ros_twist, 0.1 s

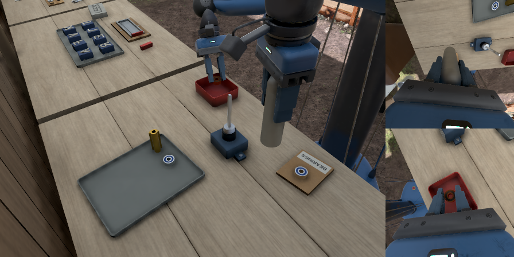R 375 -331 71, 36 47 -81, 79 -61 0, 28. L 637 -5 274, -1 -1 -100, -59 -81 1, 37. Base. Camera 1015 163 591, -53 -52 -67, -65 76 -7

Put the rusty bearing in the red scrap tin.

right_twist: {linear: {x: 0.001, y: -0.001, z: -0.120}, angular: {x: 0.00, y: 0.00, z: 0.00}}
right_gripper: {position: 0.018}
left_twist: {linear: {x: 0.000, y: 0.000, z: 0.000}, angular: {x: 0.00, y: 0.00, z: 0.00}}
left_gripper: {position: 0.028}
cmd_vel: {linear: {x: 0.000, y: 0.000}, angular: {z: 0.00}}
